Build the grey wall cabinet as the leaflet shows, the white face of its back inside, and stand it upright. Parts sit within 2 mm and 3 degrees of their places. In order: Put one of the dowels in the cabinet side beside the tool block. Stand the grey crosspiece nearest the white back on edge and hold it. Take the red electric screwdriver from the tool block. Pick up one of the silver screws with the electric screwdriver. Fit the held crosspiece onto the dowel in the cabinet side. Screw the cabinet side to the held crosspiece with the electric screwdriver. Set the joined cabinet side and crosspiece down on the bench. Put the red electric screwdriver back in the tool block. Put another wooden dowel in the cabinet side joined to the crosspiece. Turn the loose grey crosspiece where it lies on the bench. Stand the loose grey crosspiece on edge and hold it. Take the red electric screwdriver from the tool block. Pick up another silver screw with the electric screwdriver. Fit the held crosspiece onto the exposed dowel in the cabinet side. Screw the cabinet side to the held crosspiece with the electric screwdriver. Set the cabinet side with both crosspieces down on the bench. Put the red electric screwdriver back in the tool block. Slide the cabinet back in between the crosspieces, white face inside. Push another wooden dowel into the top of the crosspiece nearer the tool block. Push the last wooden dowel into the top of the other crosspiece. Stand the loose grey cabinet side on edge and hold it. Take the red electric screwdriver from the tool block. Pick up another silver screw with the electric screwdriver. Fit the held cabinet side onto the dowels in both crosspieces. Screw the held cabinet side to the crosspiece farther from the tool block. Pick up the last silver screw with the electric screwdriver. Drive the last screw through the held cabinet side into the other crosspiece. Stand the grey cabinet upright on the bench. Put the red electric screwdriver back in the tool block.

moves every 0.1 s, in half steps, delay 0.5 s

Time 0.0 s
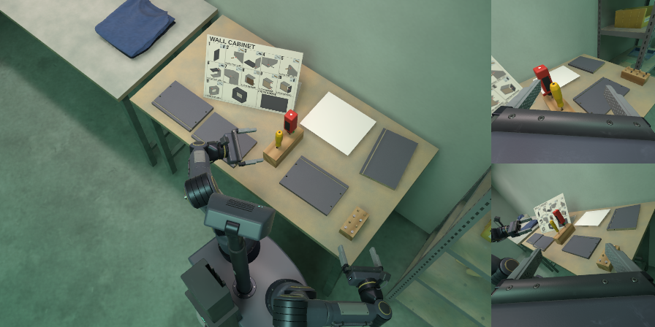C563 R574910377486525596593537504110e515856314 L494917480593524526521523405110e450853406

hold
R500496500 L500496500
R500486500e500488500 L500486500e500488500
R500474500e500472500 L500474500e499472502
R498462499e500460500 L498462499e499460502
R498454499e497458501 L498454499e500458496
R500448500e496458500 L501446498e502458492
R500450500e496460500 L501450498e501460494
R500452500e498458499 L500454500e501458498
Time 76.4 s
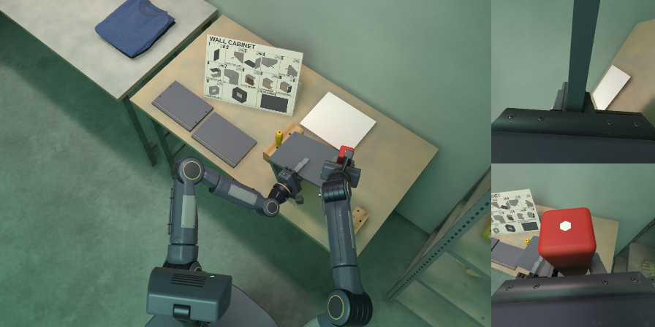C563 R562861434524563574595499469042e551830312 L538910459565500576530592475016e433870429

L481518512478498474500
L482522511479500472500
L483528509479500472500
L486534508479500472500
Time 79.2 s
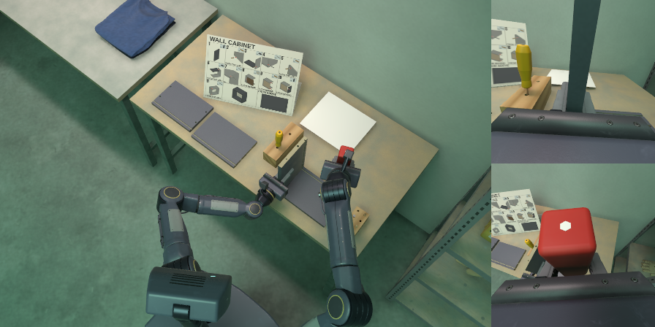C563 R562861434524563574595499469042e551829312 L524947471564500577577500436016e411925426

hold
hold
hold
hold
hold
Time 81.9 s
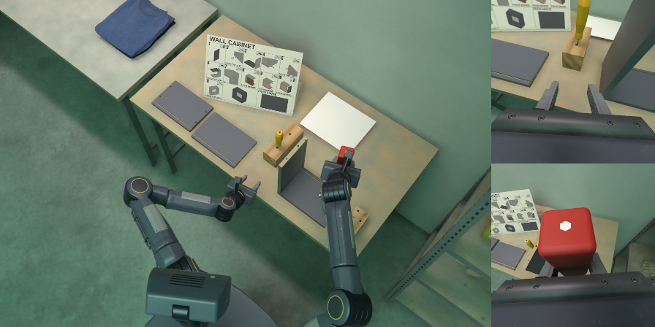C563 R562861434524563574595499469042e551830312 L487952462539556573589499454050e390894423

hold
hold
hold
hold
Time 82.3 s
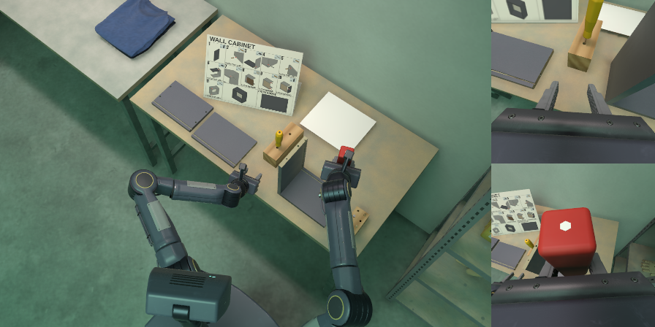C563 R562861434524563574595499469042e551830312 L487952468533564570590500457050e394888425

hold
L501498498 B503501502
B510505507
B521510513
L499502502 B533515519
B543519525
B549522530
B554525534
B557527536
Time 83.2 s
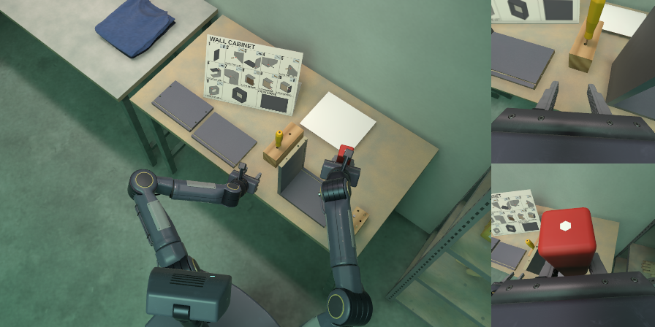C563 R562860435524563574595499470042e551830315 L486951469532564570591500458050e394888426

B559528537
B557526535
B553524533
B547522529
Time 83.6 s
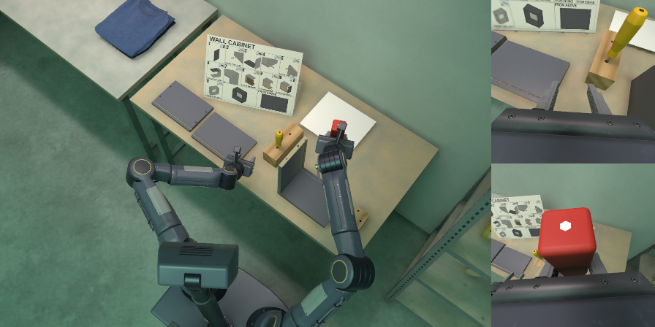C563 R557861462518563575597499477042e556830340 L479952490527564572594500465050e390888439

B539518524
L500496496500500500500 B530513518
B519508512
L503496495 B507504505
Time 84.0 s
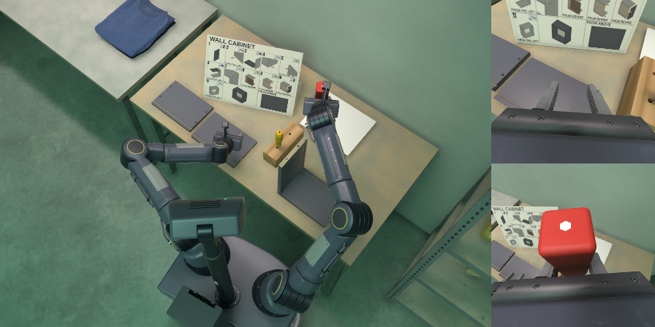C563 R546861499510563577599499488042e558830377 L466952518519564574597500475050e383888458

hold
hold
hold
hold
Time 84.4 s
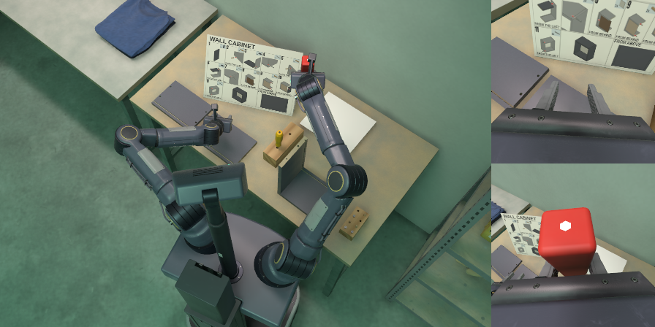C563 R536861523504563577600499495042e557829402 L454952536514564576598500483050e376888470

hold
hold
hold
R498510496500494500500
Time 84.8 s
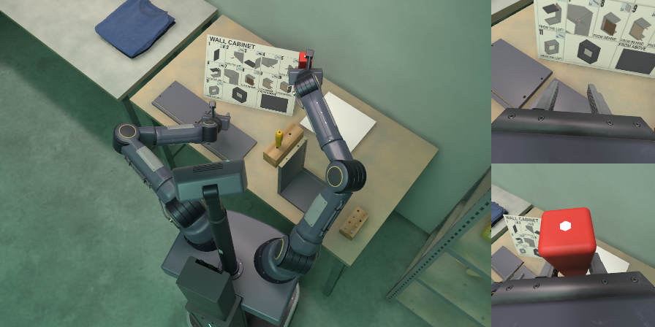C563 R534860525503563578600499496042e557829405 L453952537513564576599500483050e375888471

R495528497500484500500
R489556496500472500500
R483578493500460500500
R479598492499450502500
